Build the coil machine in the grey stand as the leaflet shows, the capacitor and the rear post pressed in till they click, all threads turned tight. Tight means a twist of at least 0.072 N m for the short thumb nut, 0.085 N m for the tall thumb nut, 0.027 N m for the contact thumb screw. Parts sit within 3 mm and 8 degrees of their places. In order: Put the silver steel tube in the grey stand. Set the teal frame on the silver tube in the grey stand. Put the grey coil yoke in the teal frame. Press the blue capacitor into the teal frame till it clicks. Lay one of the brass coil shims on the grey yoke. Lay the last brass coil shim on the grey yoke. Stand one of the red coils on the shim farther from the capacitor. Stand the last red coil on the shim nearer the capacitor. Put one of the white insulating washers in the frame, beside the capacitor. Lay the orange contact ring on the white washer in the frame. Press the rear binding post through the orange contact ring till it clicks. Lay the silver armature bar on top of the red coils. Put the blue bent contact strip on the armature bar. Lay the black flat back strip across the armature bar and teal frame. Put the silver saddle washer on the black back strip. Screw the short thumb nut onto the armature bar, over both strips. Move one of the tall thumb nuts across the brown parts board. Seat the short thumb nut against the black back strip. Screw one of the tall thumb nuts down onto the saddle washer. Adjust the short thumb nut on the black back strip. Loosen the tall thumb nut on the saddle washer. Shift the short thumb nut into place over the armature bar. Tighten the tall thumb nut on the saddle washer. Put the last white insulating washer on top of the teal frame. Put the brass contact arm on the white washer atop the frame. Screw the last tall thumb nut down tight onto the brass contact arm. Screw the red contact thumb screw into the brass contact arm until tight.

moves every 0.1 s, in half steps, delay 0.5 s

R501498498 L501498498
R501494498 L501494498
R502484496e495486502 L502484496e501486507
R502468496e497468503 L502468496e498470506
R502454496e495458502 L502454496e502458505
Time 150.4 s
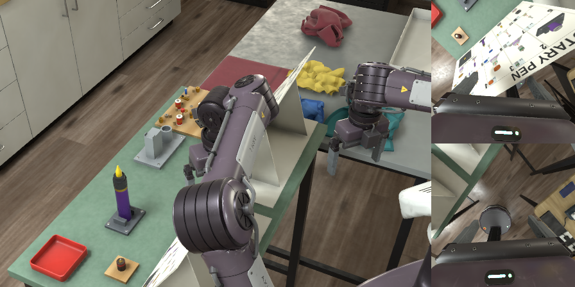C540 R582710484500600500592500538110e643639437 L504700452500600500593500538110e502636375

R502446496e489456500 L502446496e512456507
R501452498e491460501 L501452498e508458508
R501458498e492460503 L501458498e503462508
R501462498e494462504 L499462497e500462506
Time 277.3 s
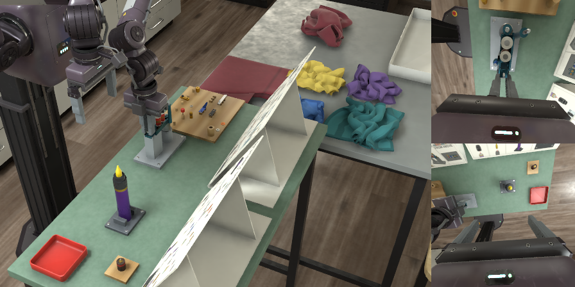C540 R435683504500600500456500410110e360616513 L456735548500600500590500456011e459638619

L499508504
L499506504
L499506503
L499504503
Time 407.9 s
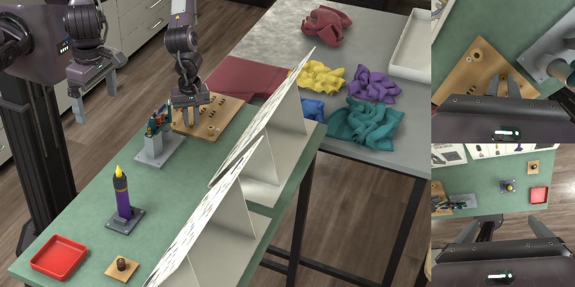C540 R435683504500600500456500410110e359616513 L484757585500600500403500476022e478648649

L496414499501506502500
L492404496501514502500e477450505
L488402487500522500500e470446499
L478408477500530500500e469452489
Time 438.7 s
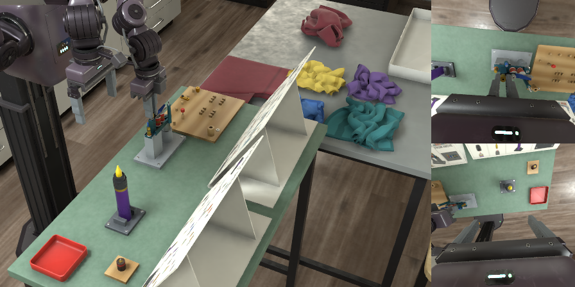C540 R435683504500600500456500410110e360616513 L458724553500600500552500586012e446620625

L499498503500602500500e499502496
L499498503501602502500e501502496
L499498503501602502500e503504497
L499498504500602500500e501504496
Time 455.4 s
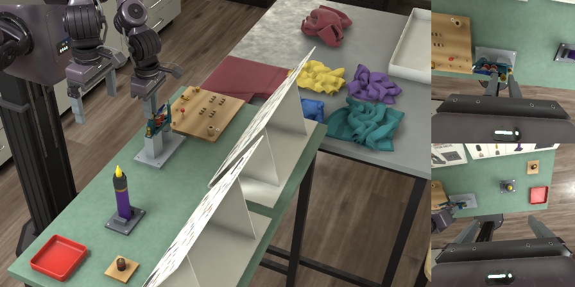C540 R435683504500600500456500410110e360615513 L458723553500600500459500409022e441617624

L499498503499392498500
L499498503500390500500
L499500503500390500500
L499500504500392500500
L499498503499392498500
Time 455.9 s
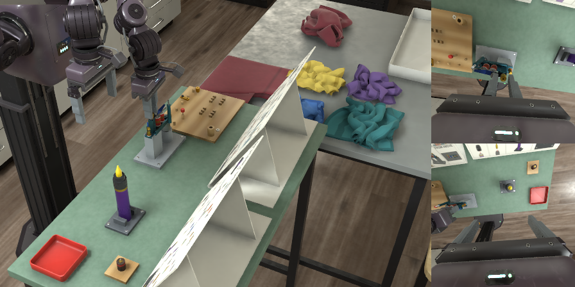C540 R435683504500600500456500410110e360615513 L458724553500600500473500404022e443618624

L499498503499392498500
L497500503500392500500
L499500503500392500500
L499498503499392498500
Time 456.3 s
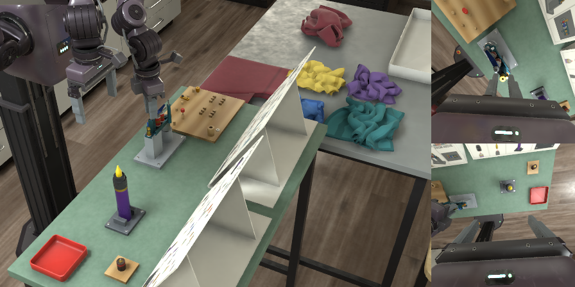C540 R435683504500600500456500410110e360615513 L458724553500600500545500411022e450622625

L497498503499392498500
L499498503500390500500e516526497
L499500503500390500500e507514496
L497500505499392498500e503508497
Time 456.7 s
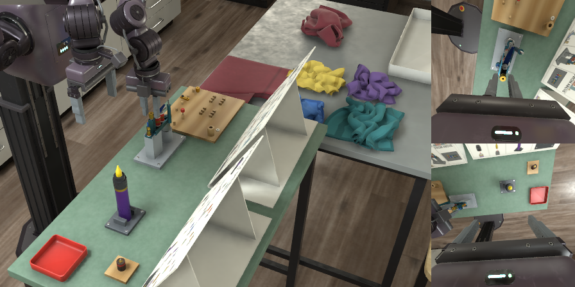C540 R435683504500600500456500410110e359615513 L458724553500600500599500483022e457628626

L497498505499392498500e499502496
L499500503500392500500e501504496
L501500502500390500500e500504494
L499500503500390500500e498502494
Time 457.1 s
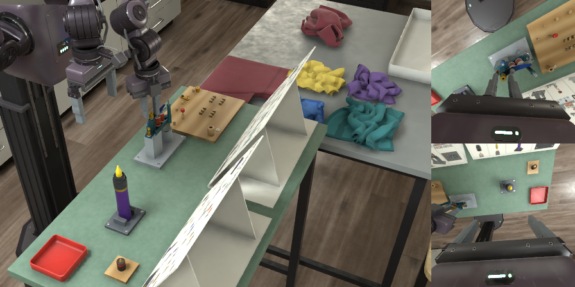C540 R435683504500600500456500410110e359616513 L458724553500600500578500562022e462634626

L499498503499392498500e501504496
L499498504499392498500e499502496
L499500504500392500486e499502496
L497498503500392500500e499502496
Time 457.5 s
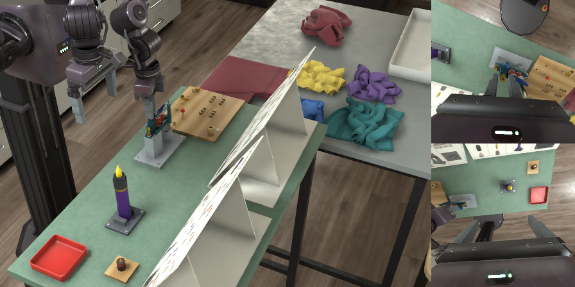C540 R435683504500600500456500410110e359615513 L458724553500600500507500600022e463635626

L497498503500398500500e494496495
L499500504500438500500
L499500503500480500500
L499498503
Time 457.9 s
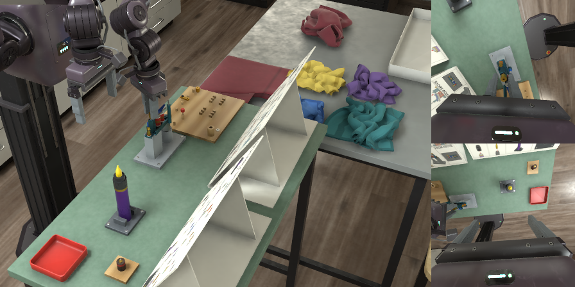C540 R435683504500600500456500410110e359615513 L458724553500600500430500571022e463635626

hold
hold
hold
L499498503498542501500e489486499
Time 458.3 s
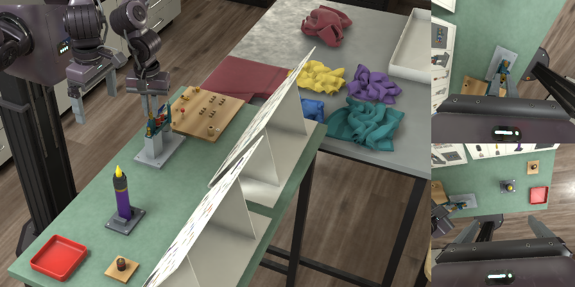C540 R435683504500600500456500410110e359615513 L458724553500600500401500511012e462635626

L499498503498586501500
L499498504500602500500
L499498503500602500500e475476495
L499498503500602500500
L499498504500602500500
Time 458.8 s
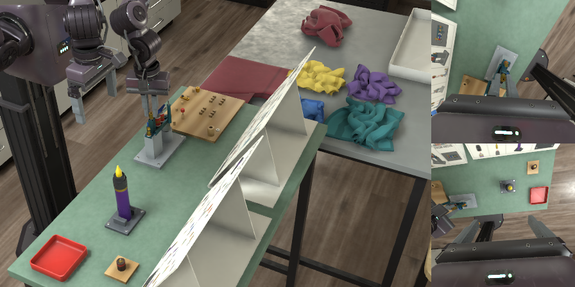C540 R435683504500600500456500410110e360615513 L458724553500600501401500510012e462635626

L499498504500602500500
L499498503500600500500e471476494
L499498503500602500500
L499498503500602500500
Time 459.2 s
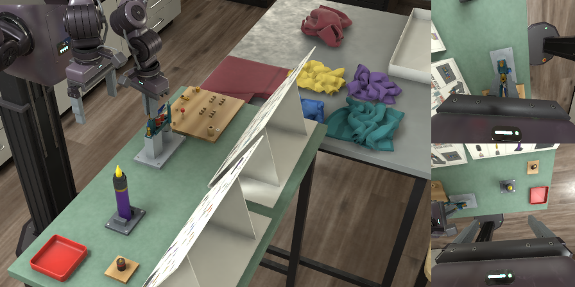C540 R435683504500600500456500410110e359615513 L458724553500600500425500566012e458629626

L501498502498600501500
L501498504498602501500
L499498504500602500500e488496495
L499498503500602500500e496502495
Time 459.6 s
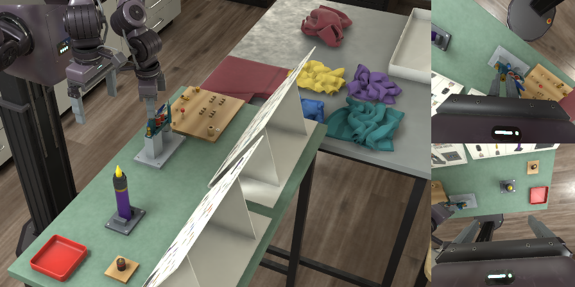C540 R435683504500600500456500410110e360615513 L458724553500600500494500600012e452624625

L499498503500602500500e503506495
L499498503500602500500e503504497
L499498503500602500500e503504497
L499498503500602500500e501504496
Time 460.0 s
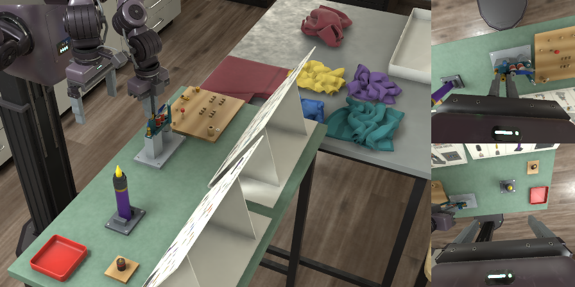C540 R435683504500600500456500410110e360615513 L458724553500600500566500575012e446620625

L499498504501604502500e497502497
L499498504501604502500e499502496
L497498503500604500504e503504495
L497500503500602500500e503504495
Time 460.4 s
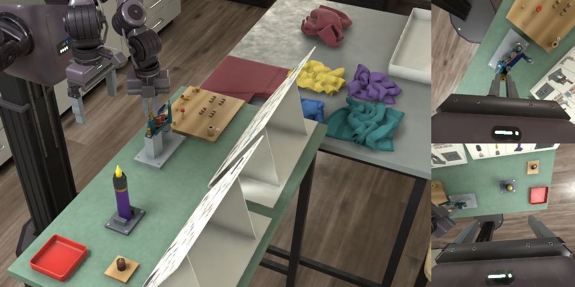C540 R435683504500600500456500410110e360615513 L458724553500600500600500497012e446620625

L499498503500602500500e501502496
L499498504501596502500
L499500504501560502500e494500495
L499500504500520500500
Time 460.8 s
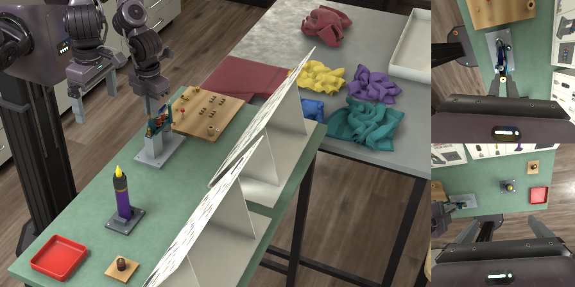C540 R435683504500600500456500410110e360616513 L458724553500600500568500427013e446620625

hold
hold
hold
hold
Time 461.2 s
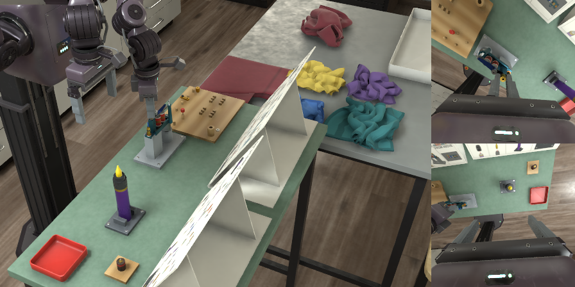C540 R435683504500600500456500410110e360615513 L458724553500600500499500400013e445619625

L499498503500500500510
L499498503500500500509
hold
hold
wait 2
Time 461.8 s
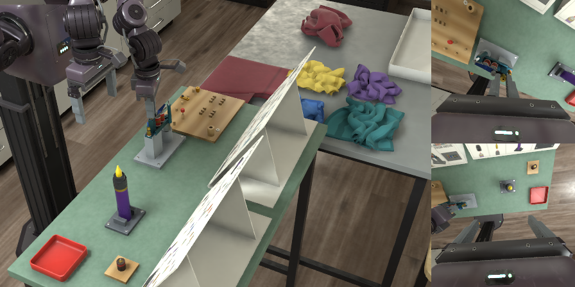C540 R435683504500600500456500410110e360615513 L458724553500600500490500400013e445619625

L499490504500498500500
L500472506500494500500
L500466508500470500497
L500478508499434498500
L500492508499412498500
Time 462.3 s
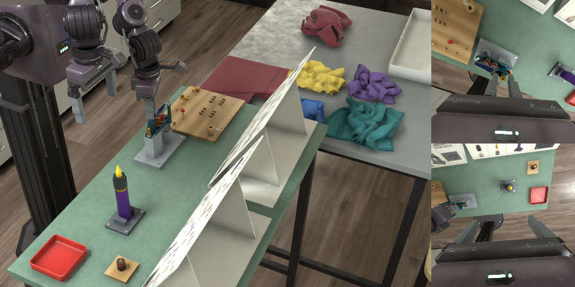C540 R435683504500600500456500410110e360615513 L458724553500600500490500401022e445619625

L502496508500406500500
L502496506500404500500
L500496506500404500500
L500496506499406498500
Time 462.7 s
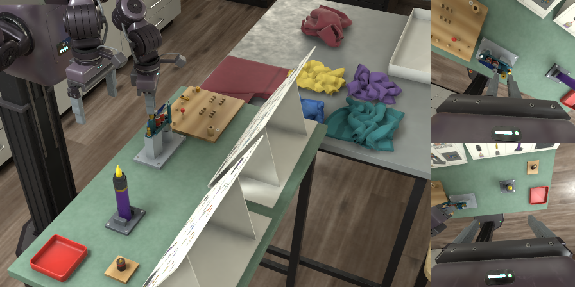C540 R435683504500600500456500410110e360615513 L459719554500600500501500400019e445618627

L499496509499406498500
L499498509500404500500
L500498506500404500500
L500500506499406498500
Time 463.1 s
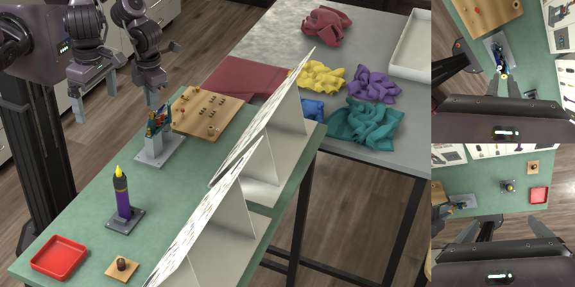C540 R435683504500600500456500410110e360615513 L459718554500600500565501424019e451621628

L502500508499404498500
L500498508500404500500e515518500
L500498506500406500500e504504499
L500500506499406498500e504504499
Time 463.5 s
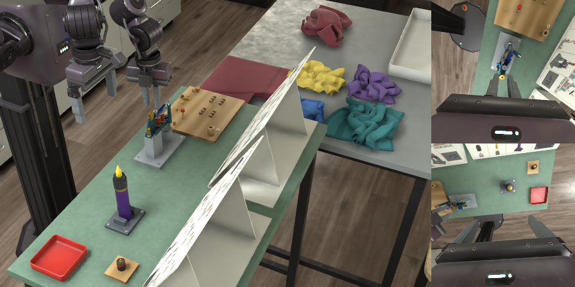C540 R435683504500600500456500410110e359615513 L459717555500600500598500478019e457626630

L500500506499404498500e502502499
L500500508500404500500e498500501
L500500508500404500500e500500500
L500502508500404500500e503504501
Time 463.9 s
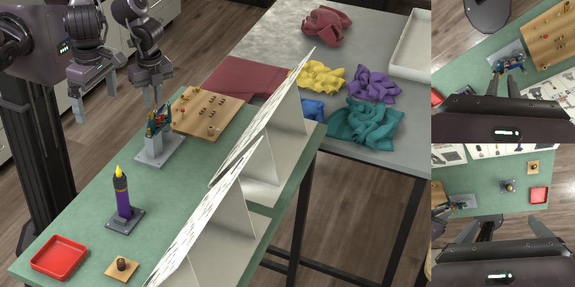C540 R435683504500600500456500410110e359616513 L460718556500600500582500558019e462630630

L500502508500406500500e504504501
L500508508500418500500e508510500
L500514508499440498500
L500514508500464500500
